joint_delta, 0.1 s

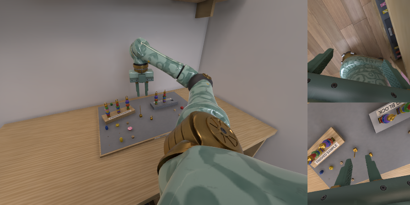R joints -48 82 85 97 150 -150 123, 352 -593 1003, 0 -1 -100, -89 -46 0, 30. L joints 9 -1 -16 99 37 -117 55, 384 147 582, 0 0 -100, 0 -100 0, 110. Torso joints 229. Base. Head -74 32. Camera 140 -86 1284, 24 -82 -53, -96 -28 0

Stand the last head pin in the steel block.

R540485399545399624300500 B500500500 E501500
